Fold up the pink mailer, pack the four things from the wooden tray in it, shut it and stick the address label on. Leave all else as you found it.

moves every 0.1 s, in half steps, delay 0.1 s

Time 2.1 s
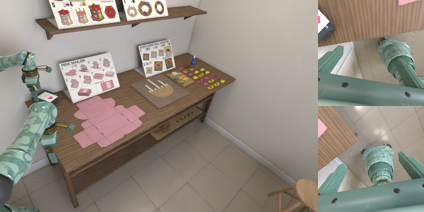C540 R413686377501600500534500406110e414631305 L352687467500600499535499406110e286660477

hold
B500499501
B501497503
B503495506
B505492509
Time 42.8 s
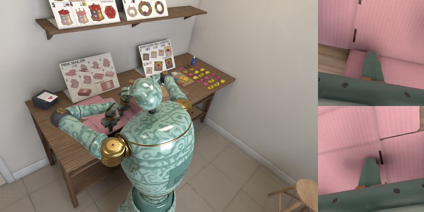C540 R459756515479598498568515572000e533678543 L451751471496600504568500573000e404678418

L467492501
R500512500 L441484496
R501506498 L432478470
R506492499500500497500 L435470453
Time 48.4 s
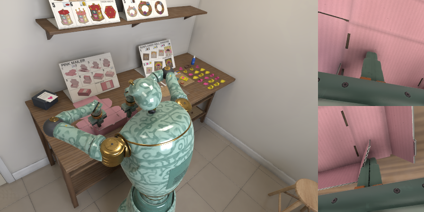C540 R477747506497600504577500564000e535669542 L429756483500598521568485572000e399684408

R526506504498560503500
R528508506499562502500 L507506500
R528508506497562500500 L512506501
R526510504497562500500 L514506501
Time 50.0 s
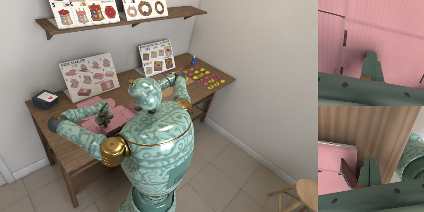C540 R499750506496600504592505462000e557679546 L440756484499598521568485572000e401684413

R514500498 L498484499
L467482491501502498500
L446490483500506497500
L461496486
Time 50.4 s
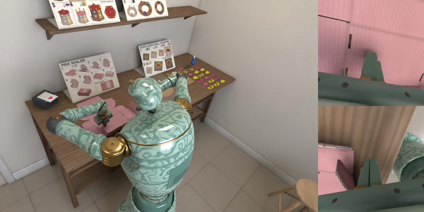C540 R502750506496600504592505462000e560679546 L437753483500598521569484571000e401683412

L486498495
hold
R503500500
R499500502500498500500 L500500500
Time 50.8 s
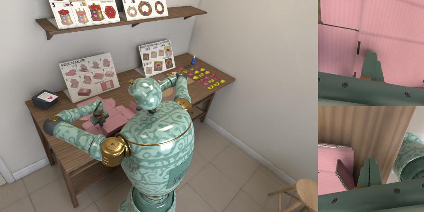C540 R502750506496600504592505462000e560679546 L433753482502598521570484570000e399682408

R491498513500492500500 L494506501500496500500
R482498521500486500500 L490514500500490500500
R481496519500488500500 L493516500
R485496511500494500500 L498514499
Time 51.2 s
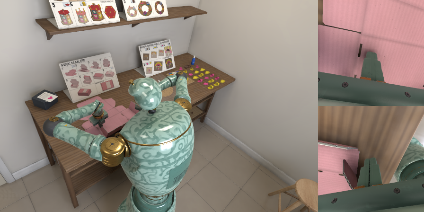C540 R499750509496600503595505469000e560678546 L432755482501598521567484573000e399683408

R484494508500494500500 L501510498
R480494507501488498500 L501512498
R467492508501472498500
R460492508501456498500
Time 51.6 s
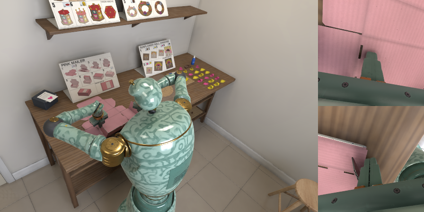C540 R495749511496600504597504477000e557677546 L432756482500598521567484573000e399684408

R459494502503448500500
R458496497503446500500
R459496492503448500500
R459496488501446498500
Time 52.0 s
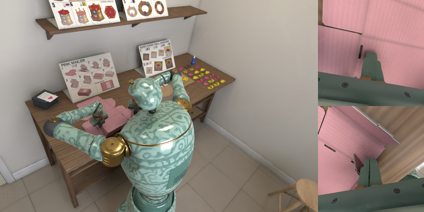C540 R486747511496600504599503515000e549674545 L432756482500598521567484573000e399684408

R460498483501446498500
R463500480503448500500
R468502476503448500500
R471504472501446498500
